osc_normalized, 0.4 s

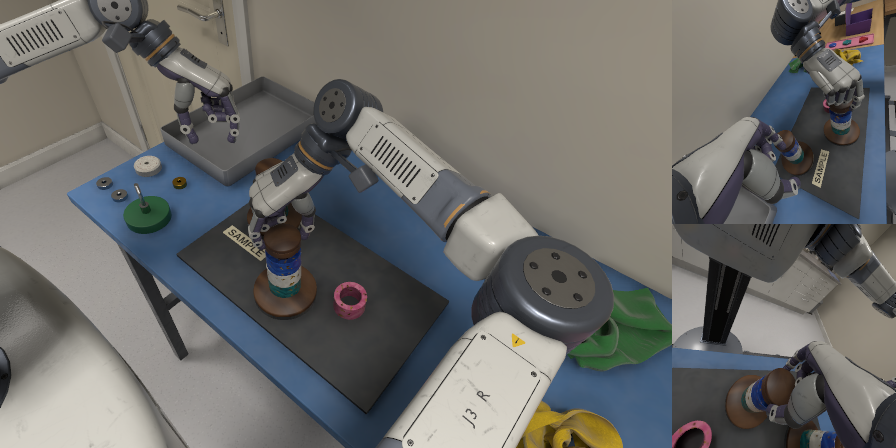R 414 93 165, -1 -2 -100, -86 50 0, 35, tips 15 12 124, 14 79 125, 6 45 63, -10 43 56, -22 41 51. L 460 295 232, -17 -17 -97, -71 70 0, 30, tips 15 -16 124, 15 -78 125, 6 -44 74, -10 -40 66, -21 -39 59. Camera 119 -219 675, 54 39 -74, 63 -78 5

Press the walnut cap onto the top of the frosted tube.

[-0.001, 0.002, -0.040, 0.000, 0.000, 0.000, 0.59, 0.000, 0.000, 0.000, 0.000, 0.000, 0.000, 0.000, 0.000, 0.000, 0.000, 0.000, 0.000, 0.000, 0.000, 0.000, 0.000, 0.000, 0.000, 0.000, 0.000, 0.000, 0.37, 0.000, 0.000, 0.000, 0.000, 0.000, 0.000, 0.000, 0.000, 0.000, 0.000, 0.000, 0.000, 0.000, 0.000, 0.000]
